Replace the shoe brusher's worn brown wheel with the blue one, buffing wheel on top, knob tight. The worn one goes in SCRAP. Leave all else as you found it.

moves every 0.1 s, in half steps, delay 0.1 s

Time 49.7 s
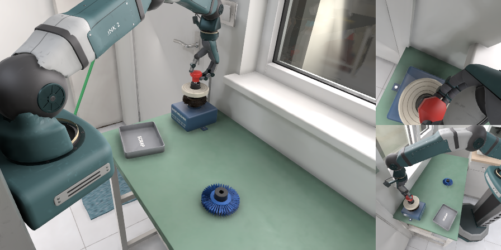C532 R514601501443580480576560526032t516524624i521571625m504571625e479521425

R486502505500392500500
R487502502498410501500
R490502500498436501500t500503500
R493504497498466501500
R495502496500488500500
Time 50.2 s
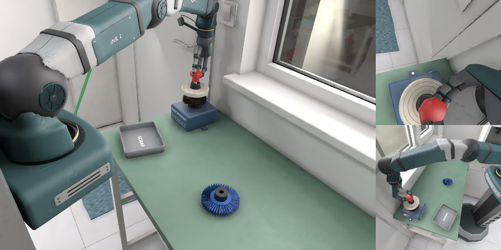C532 R513601501478580444529560575031t515525624i521571625m504571624e478531429

hold
hold
Rt501502499i500496499
Rt500501500i500499500m500499500
R495504496498502501500t500499500i500501500m500501500
Rt500497500i500503500m500504500
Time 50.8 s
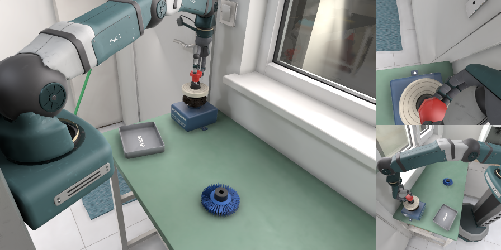C532 R513601501482580443525559576031t514524624i521571625m504571625e478531429

R497504495498502501500t500494500i500505500m500505500
R498504497502502499500t501483500i500514500m500515500
R499500498513506494500t501484500i500515499m501516500
R499496498525508487500t501491500i500508499m501508500
R498492494540510480500i500501500m500500501
